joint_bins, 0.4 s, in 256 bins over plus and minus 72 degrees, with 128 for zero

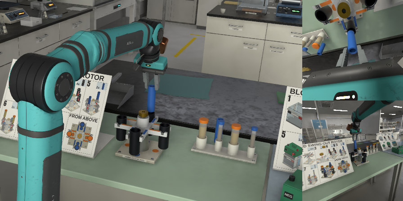R joints 27 0 93 2 68 -6, 660 -301 1032, 29 -12 -95, 36 93 0, 28. Camera -808 -219 1570, 92 -5 -38, -3 -100 6

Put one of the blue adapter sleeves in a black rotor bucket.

128 128 132 129 124 128 51
